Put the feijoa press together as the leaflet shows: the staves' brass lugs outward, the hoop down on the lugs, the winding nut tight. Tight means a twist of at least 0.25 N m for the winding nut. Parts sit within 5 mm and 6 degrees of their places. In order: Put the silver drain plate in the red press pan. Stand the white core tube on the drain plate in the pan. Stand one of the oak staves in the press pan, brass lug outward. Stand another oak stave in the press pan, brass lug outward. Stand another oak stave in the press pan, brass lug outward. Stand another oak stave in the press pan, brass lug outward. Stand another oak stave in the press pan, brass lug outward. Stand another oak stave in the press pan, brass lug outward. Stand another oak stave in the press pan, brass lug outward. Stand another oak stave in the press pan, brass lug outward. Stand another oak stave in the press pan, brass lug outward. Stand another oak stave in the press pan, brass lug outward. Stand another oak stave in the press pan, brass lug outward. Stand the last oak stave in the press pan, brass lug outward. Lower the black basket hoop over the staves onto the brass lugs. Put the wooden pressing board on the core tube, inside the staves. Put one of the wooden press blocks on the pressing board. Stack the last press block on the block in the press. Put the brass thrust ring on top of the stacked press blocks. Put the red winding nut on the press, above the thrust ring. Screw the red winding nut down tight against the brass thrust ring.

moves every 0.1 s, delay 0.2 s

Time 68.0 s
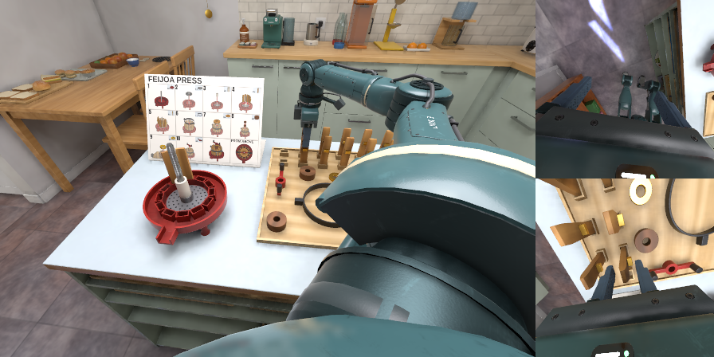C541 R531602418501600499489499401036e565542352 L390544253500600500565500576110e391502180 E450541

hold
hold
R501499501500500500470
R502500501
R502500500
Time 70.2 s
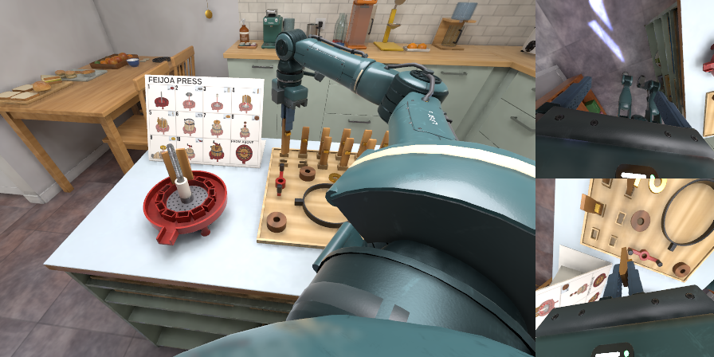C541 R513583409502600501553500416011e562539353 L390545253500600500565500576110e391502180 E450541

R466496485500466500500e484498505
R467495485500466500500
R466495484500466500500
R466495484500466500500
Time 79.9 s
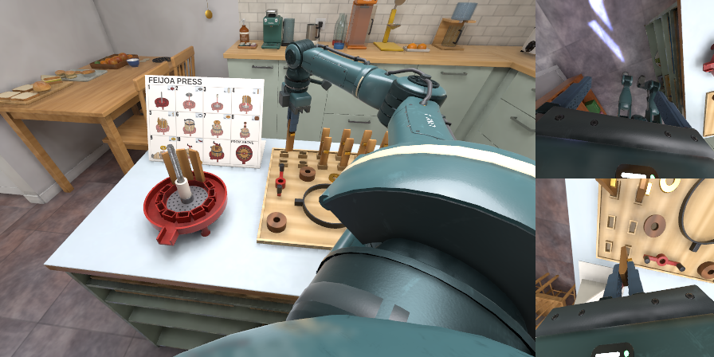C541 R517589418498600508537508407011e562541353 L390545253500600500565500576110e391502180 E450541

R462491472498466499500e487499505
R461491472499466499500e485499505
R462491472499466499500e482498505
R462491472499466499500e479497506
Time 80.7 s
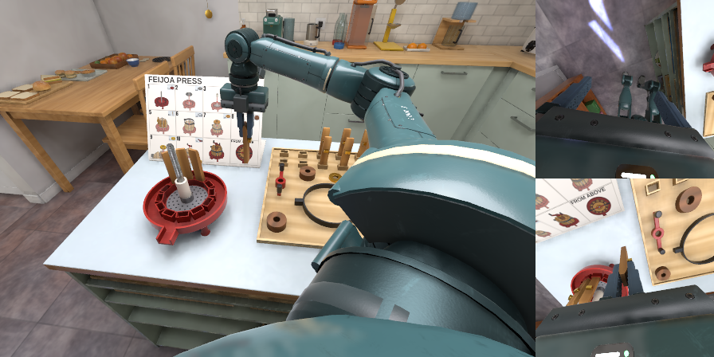C541 R483581393497600500599503488011e549538358 L390544253500600500565500576110e391502180 E450541

R466491475500468499500
R469493478500472499500
R475496482500478499500
R481501487500484500500
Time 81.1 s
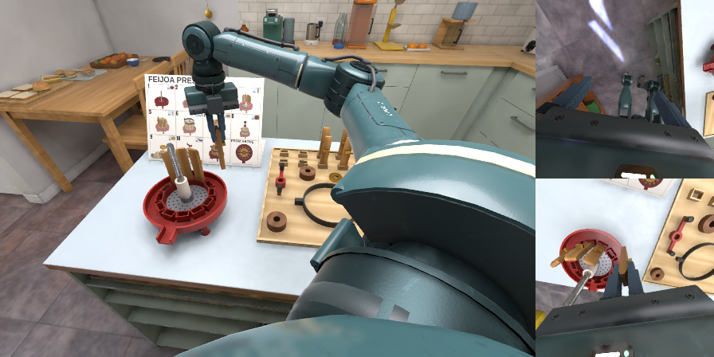C541 R466576382500600500592500538011e536537359 L390544253500600500565500576110e392502180 E450541

R490510493500491500500
R496518497500496500500
R499518499
R500513500
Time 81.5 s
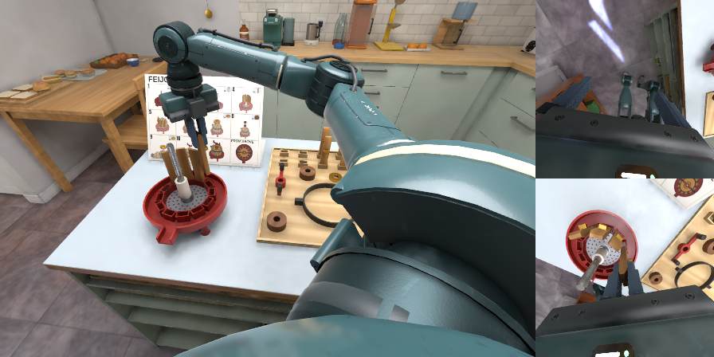C541 R458577376501600500579499561011e529537359 L390544253500600500565500576110e392502180 E450541

R500506500e501500501
Re501498500
R500500500
hold
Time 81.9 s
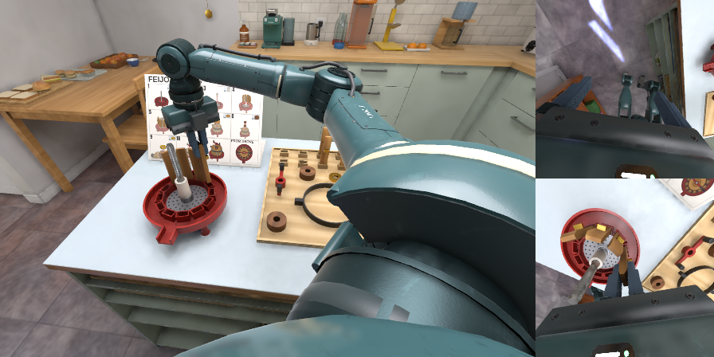C541 R457583375501600500579499562011e529539359 L390544253500600500565500576110e391502180 E450541

hold
R501501500
R502504500
R501507500
R500509500
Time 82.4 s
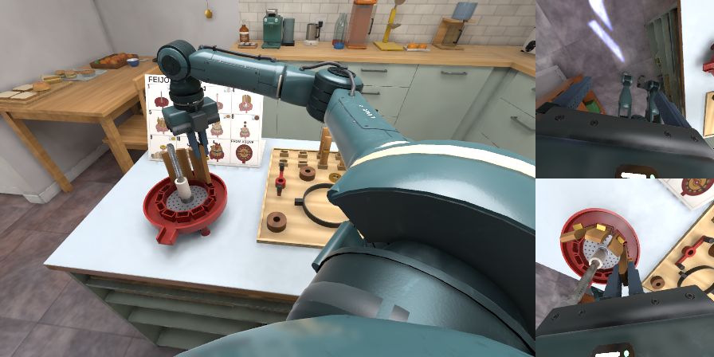C541 R458584375501600500579499562011e530539359 L390545253500600500565500576110e391502180 E450541

R500512499
R500513500
R500511500
R500508500
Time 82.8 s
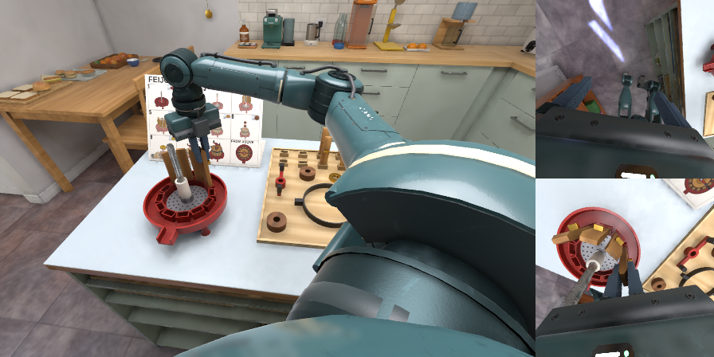C541 R458588375501600500579499562011e530541359 L390545253500600500565500576110e391502180 E450541

R500504500
hold
R500500500
hold
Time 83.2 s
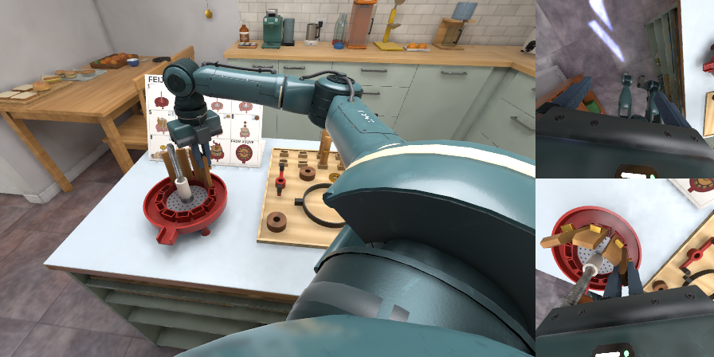C541 R458592375501600500579499562011e530543359 L390545253500600500565500576110e391502180 E450541

R500500500500500500511
hold
hold
hold
hold
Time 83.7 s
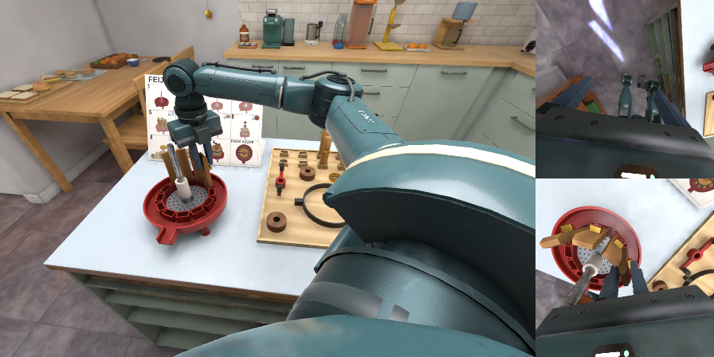C541 R458592375501600500579499562022e530543359 L390545253500600500565500576110e391502180 E450541

hold
hold
R500499500500500500513
R500493500
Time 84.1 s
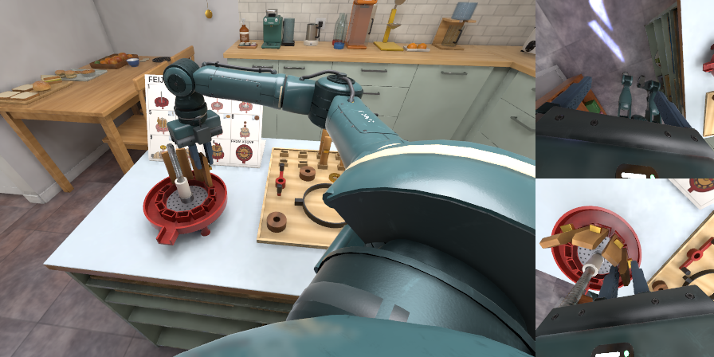C541 R458592375501600500579499562022e530543359 L390545253500600500565500576110e391502180 E450541

R500485500
R501477500
R504473501500499500500
R513477506500496500500e510489500 Le500501500
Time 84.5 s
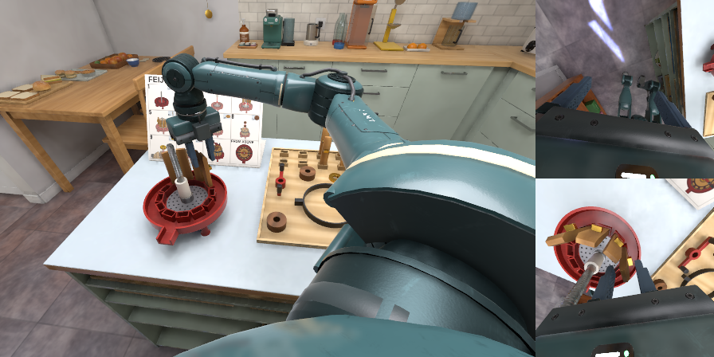C541 R458588375501600500579499562035e530541359 L390545253500600500565500576110e391502180 E450541

R524485512500494500500e519493500
R538494518500491500500e533498498
R549502522500488500500e541500496
R554505524500486500500
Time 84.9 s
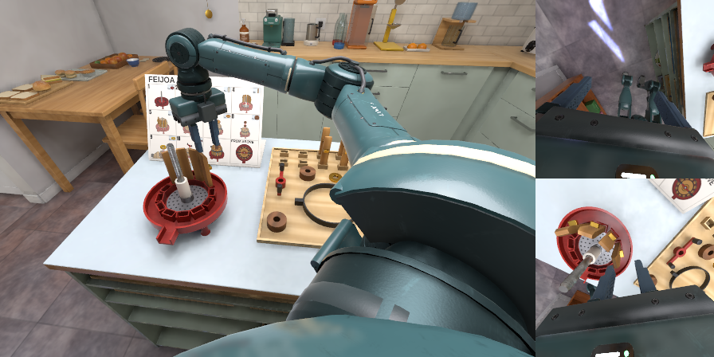C541 R464579378501600500575499566035e535538359 L390544253500600500565500576110e391502180 E450541

R554505525500486500500
R554506525500486499500
R554506525500486499500
R554506525500487500500
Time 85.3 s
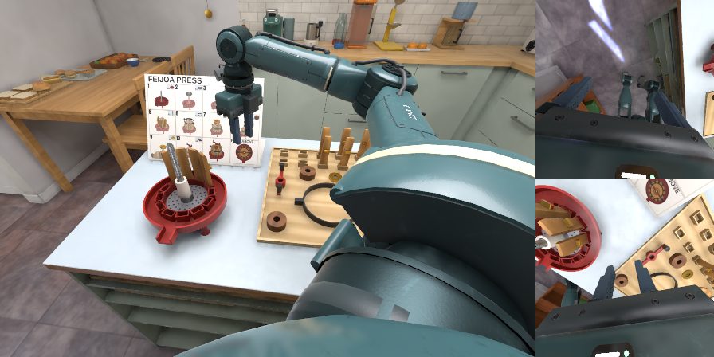C541 R486580388500600500561500579035e553538357 L390544253500600500565500576110e391502180 E450541

R554506525500487500500
R554506525500486499500
R554506525500486499500
R554506525500486500500
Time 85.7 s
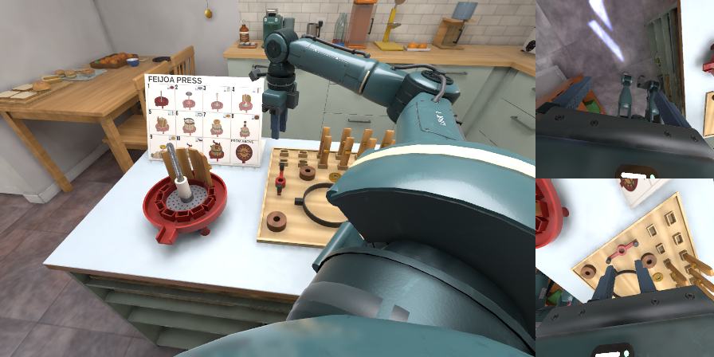C541 R511582399501600500544500590035e567539351 L390544253500600500565500576110e391502180 E450541

R553506525500486500500
R548508522501487499500
R541512519501489499500
R528518513500492500500
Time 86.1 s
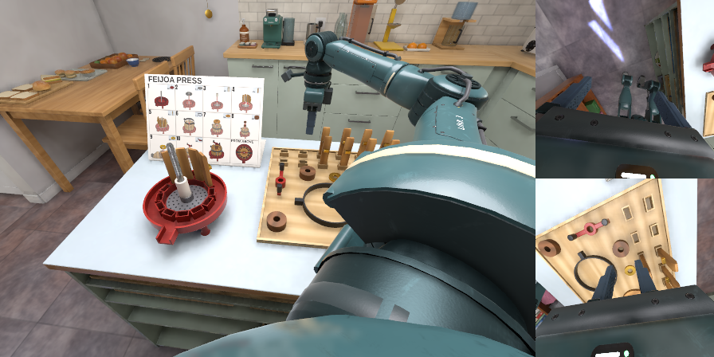C541 R535585410501600499524500597035e574539347 L390544253500600500565500576110e391502180 E450541

R516524508500496500500
R507529504
R501530501
R499523500
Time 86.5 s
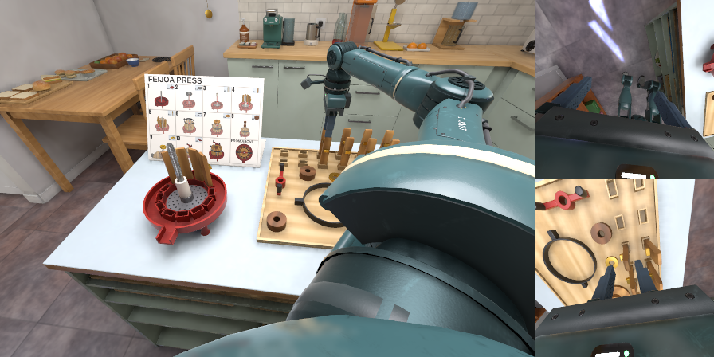C541 R548593416501600500512500599035e575540346 L390544253500600500565500576110e391502180 E450541

R499514500
R500507500
hold
hold
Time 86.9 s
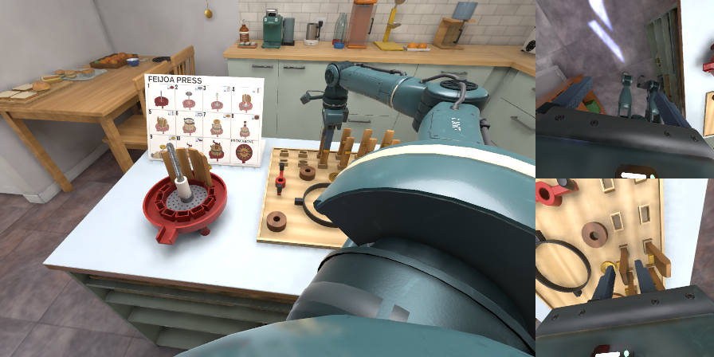C541 R549603416501600500512500599035e575541347 L390544253500600500565500576110e391502180 E450541

hold
R500500500500499500471
R501500500
hold
hold
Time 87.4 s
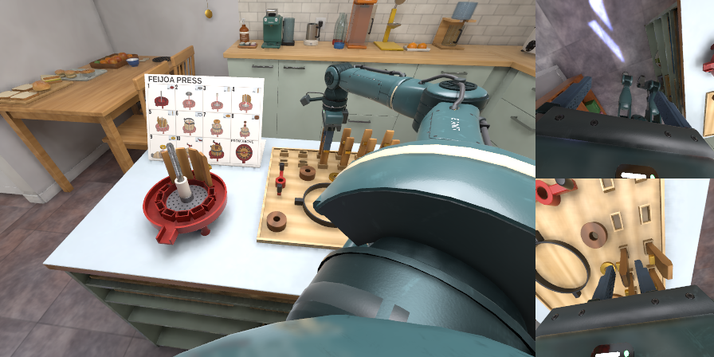C541 R549603416501600500511500599031e575541347 L390544253500600500565500576110e391502180 E450541

hold
hold
hold
hold
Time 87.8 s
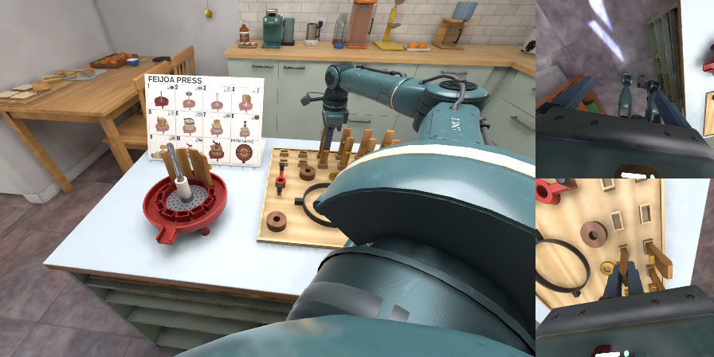C541 R549603416501600500511500599011e575541346 L390544253500600500565500576110e391502180 E450541

R500493499
R500485499
R500478500
R497475499500501500500
R487477495500506500500
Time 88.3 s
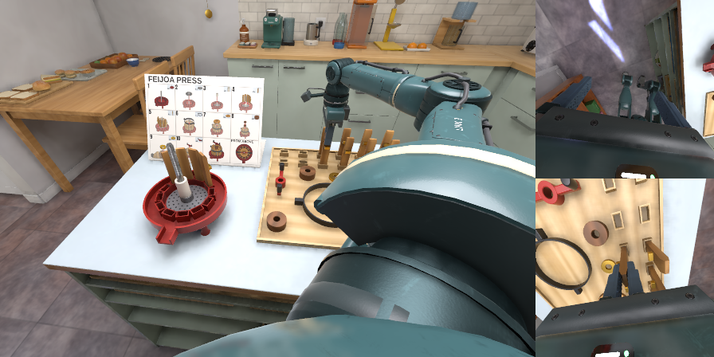C541 R549599416501600500511500599011e575540346 L390544253500600500565500576110e391502180 E450541

R476479491500511500500
R462480486500516500500
R453480482500521500500
R448481480500523500500e486496509 Le500499500
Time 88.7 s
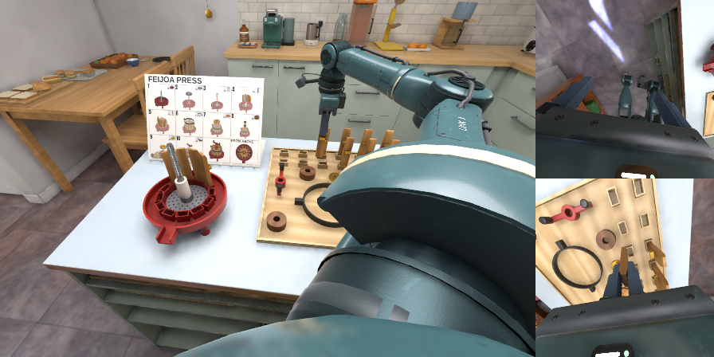C541 R541589413501600500523499597011e575540346 L390544253500600500565500576110e391502180 E450541

R448481480500523500500e482495510
R448479480500523501500e478496512
R448480480499524501500e474496512
R448480481500524500500
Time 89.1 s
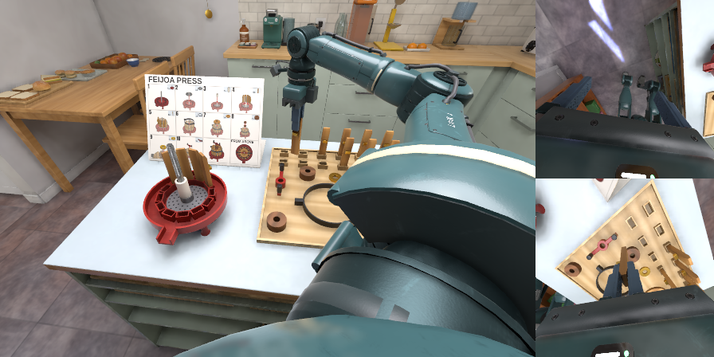C541 R518580405502600501554499584011e569539350 L390544253500600500565500576110e391502180 E450541

R448480481500523500500
R448480480500523501500
R448480480500524501500
R448480480500524500500
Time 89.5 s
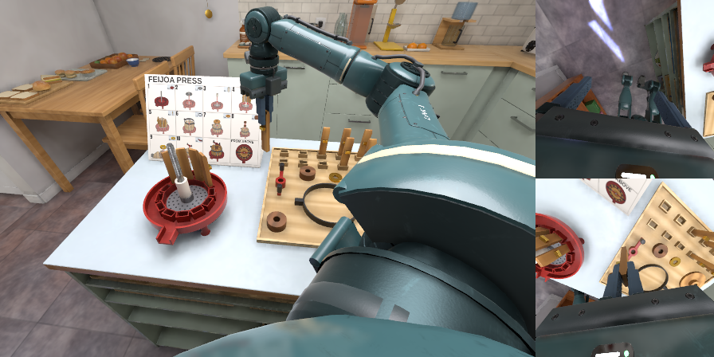C541 R495571396501600500580499560011e557537355 L390544253500600500565500576110e391502180 E450541

R447480480500523500500e457488505
R447481480500523500500e458481501
R448481480500524501500e457478498
R448480481500524501500e455477494
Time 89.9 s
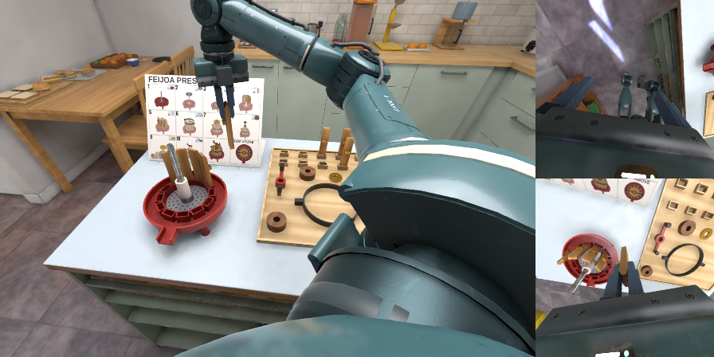C541 R472563387502600500596499528011e538533359 L390544253500600500565500576110e391502180 E450541

R448480481500523500500e454478489
R449481481500522500500
R451485481500522501500
R458495484500519501500
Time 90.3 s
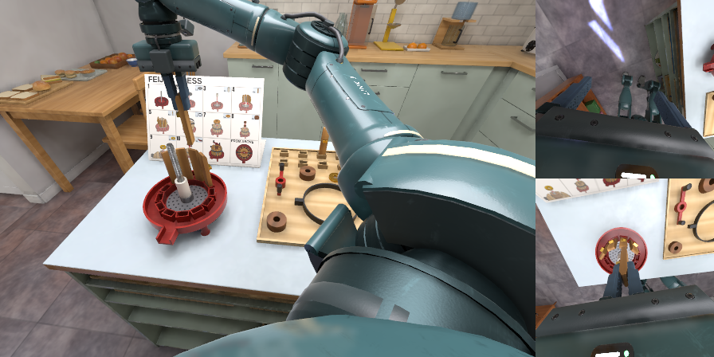C541 R448554379501600500600499492011e518523356 L390544253500600500565500576110e391502180 E450541

R467507488501515500500
R477523492501510500500
R485535495500506501500
R493546498499503501500
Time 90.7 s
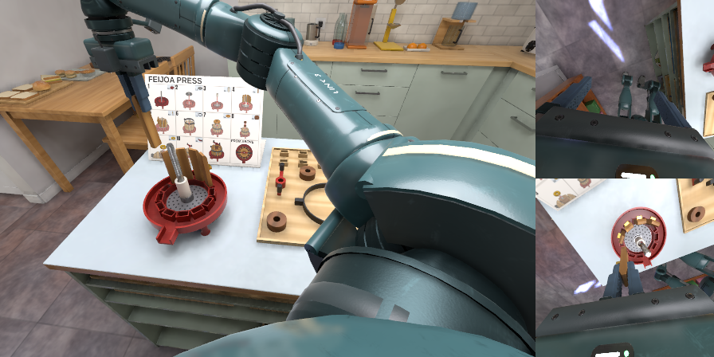C541 R431553372501600500594499466011e500520350 L390544253500600500565500576110e392502180 E450541

R499551500500501500500e507523508
R501546500e509517506
R500535499e504516504
R500524500e504512502
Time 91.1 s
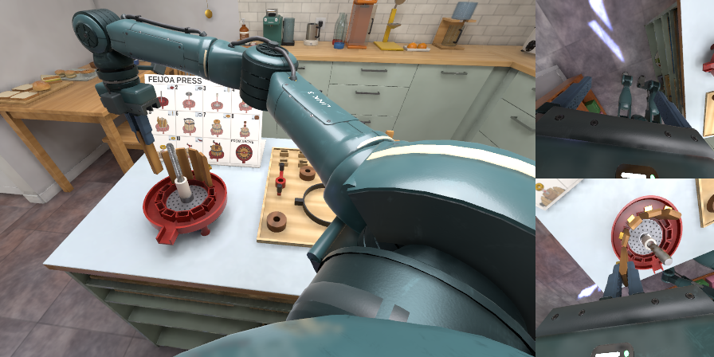C541 R429574371501600500593499463011e499529351 L390544253500600500565500576110e391502180 E450541

R500514500
R500506500
hold
hold
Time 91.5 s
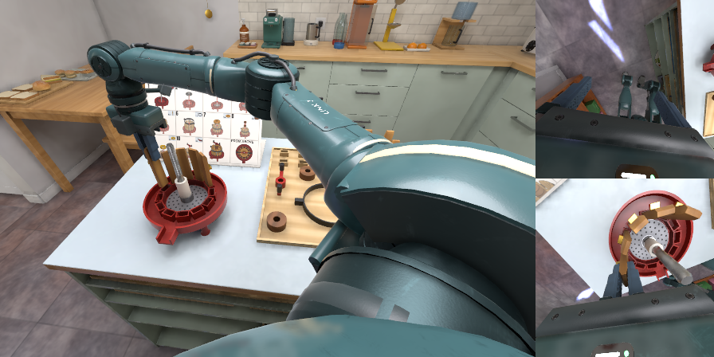C541 R429583371501600500593499463011e501534352 L390544253500600500565500576110e391502180 E450541

R501502500
R501504500499501501500
R501507500
R500509500500500500500
R499511500
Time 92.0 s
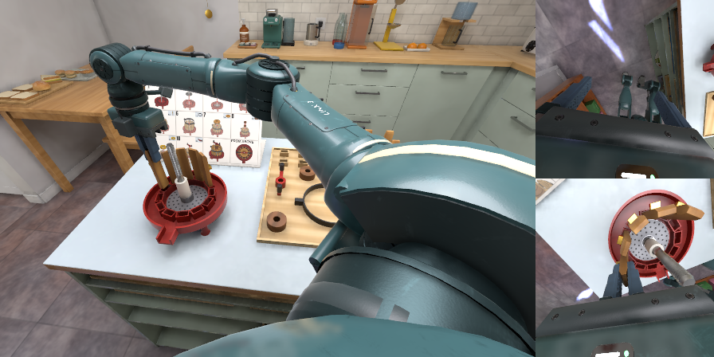C541 R429584371500600499593500462011e501535353 L390544253500600500565500576110e391502180 E450541

R499512500
R500511500
R501508500
R500504500
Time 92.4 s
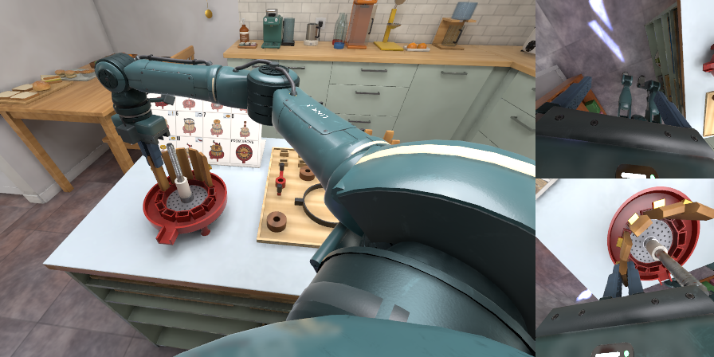C541 R429589371500600500593500462011e501537353 L390544253500600500565500576110e391502180 E450541

hold
hold
R500500500
R500500500500500500511
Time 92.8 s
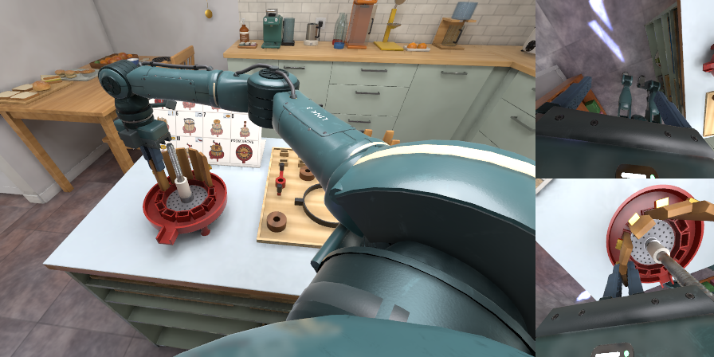C541 R429591371500600500593500462011e501538353 L390544253500600500565500576110e391502180 E450541

hold
hold
hold
hold
hold
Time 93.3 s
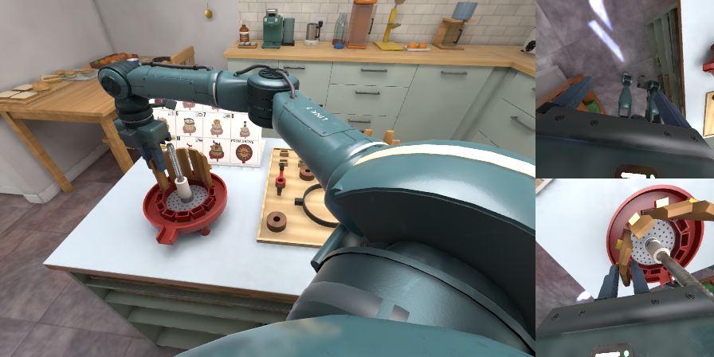C541 R429591371500600500593500462022e501538353 L390544253500600500565500576110e391502180 E450541

hold
R500493500500500500528
R500483500
R500469500
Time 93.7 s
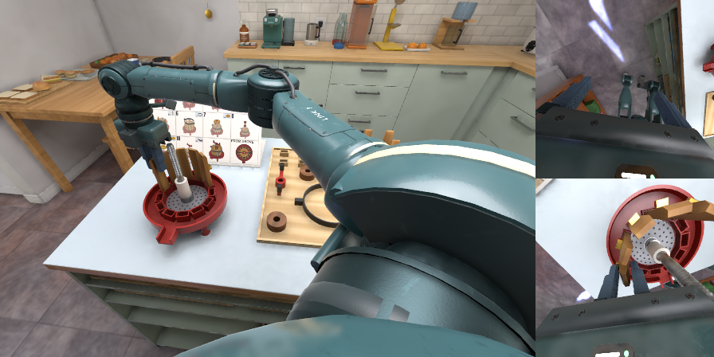C541 R429591371500600500593499462022e501538353 L390544253500600500565500576110e391502180 E450541

R501459500
R502457500
R505463502500501500500e501480498
R513473507500504500500
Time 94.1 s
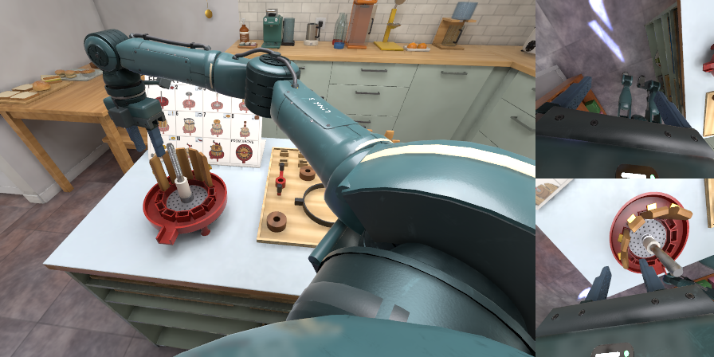C541 R429576371500600500593500462050e501533353 L390544253500600500565500576110e391502180 E450541

R525483512500508500500
R539494519500512501500
R549502524501515501500
R553508526501517501500e552504511
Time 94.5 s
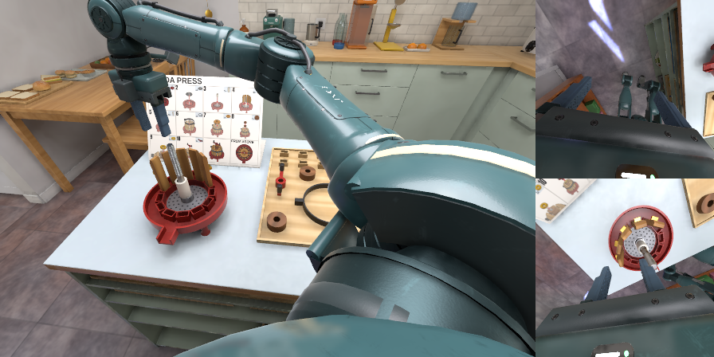C541 R437566375499600500589500454050e506527354 L390544253500600500565500576110e392502180 E450541

R554510526501517501500e549505508
R554510525500516501500e548509504
R554511525500516500500e546510500
R554511526501517500500e543506497
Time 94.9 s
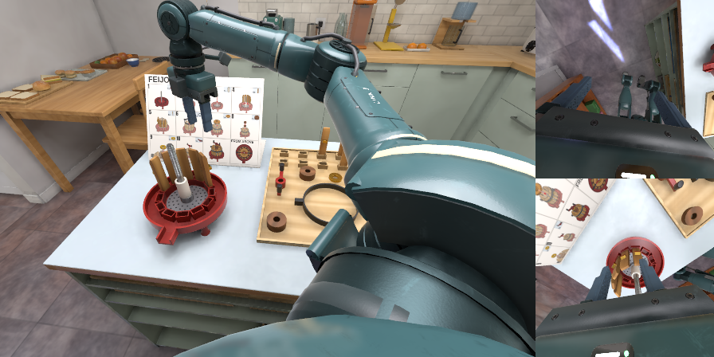C541 R461569387498600502575503433050e528529359 L390544253500600500565500576110e391502180 E450541

R554511526501517500500
R553510526501517500500
R554510526501517500500
R554510526502516500500
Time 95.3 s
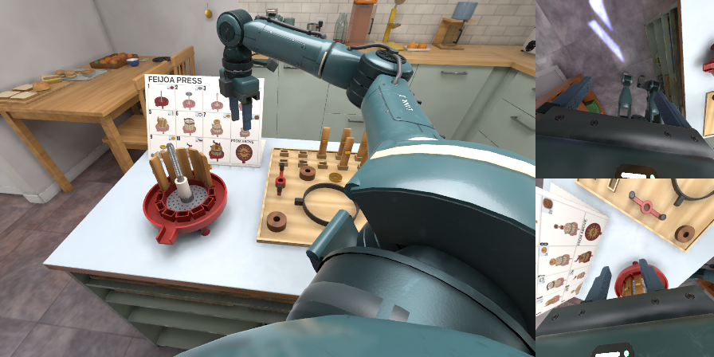C541 R485574398498600503555504417050e547532358 L390544253500600500565500576110e391502180 E450541

R554511526502516501500
R554510526501517501500
R554510526501517500500
R554511526502517499500
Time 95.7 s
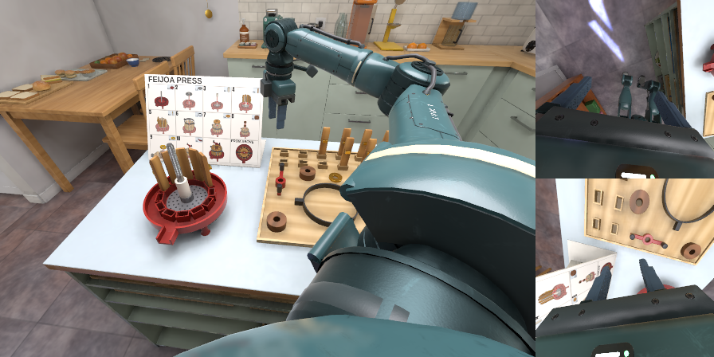C541 R509579409498600506532507405050e561536354 L390544253500600500565500576110e391502180 E450541

R553511526502516500500
R552510525501516500500
R549509524501515500500
R541510520501512500500
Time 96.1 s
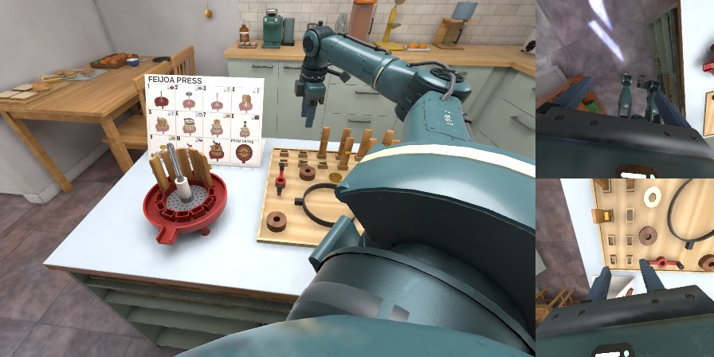C541 R533583421499600508507508401050e568538350 L390544253500600500565500576110e391502180 E450541

R531512515502510499500
R518517509501506499500
R507523504
R501530501
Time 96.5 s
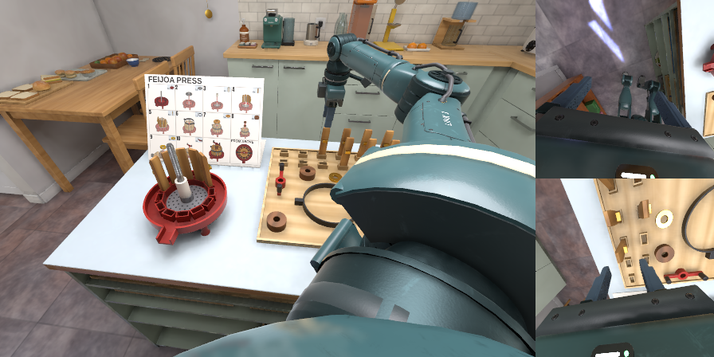C541 R550588428501600510489510401050e568538350 L390544253500600500565500576110e391502180 E450541

R500532500
R499524500e500501501
R499515500
R499506500
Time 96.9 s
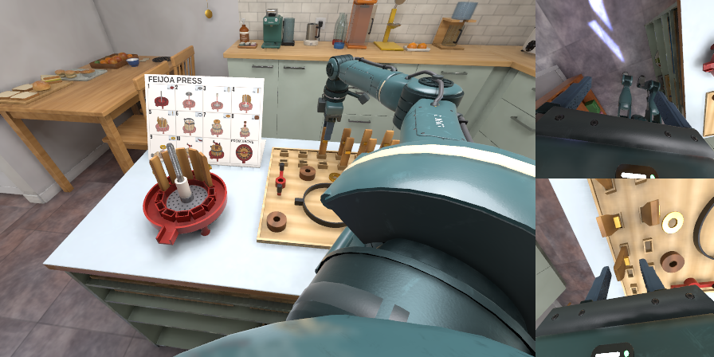C541 R551601429502600509489510401050e568541351 L390544253500600500565500576110e391502180 E450541

hold
R500500500
hold
R500500500500500500460
R501500499500500500460
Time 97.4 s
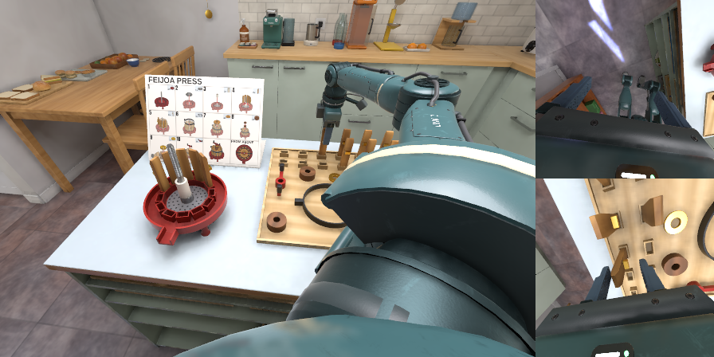C541 R551604429502600510489510401050e567541351 L390545253500600500565500576110e391502180 E450541

R501500499500501500460
hold
hold
hold
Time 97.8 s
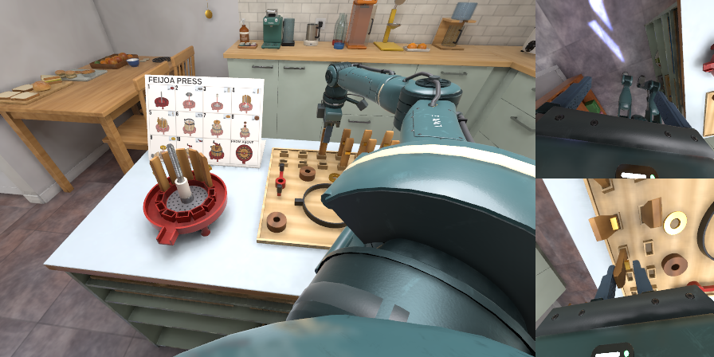C541 R551604429502599510488510401024e568541351 L390545253500600500565500576110e391502180 E450541

hold
hold
hold
R500493499
R499486498
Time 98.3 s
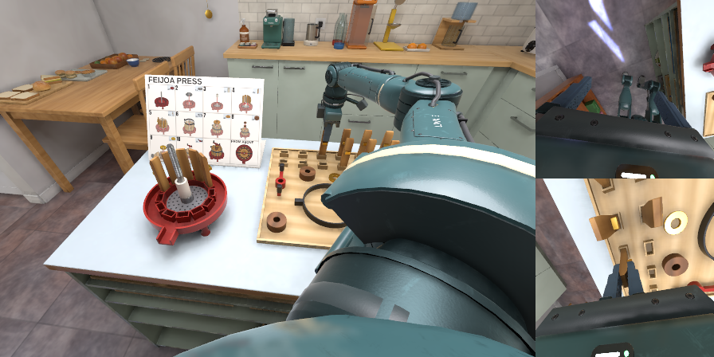C541 R551604429502599510488510401011e568541351 L390545253500600500565500576110e391502180 E450541

R499479497
R498476496500499500500
R492479492500495500500
R482485487499489500500
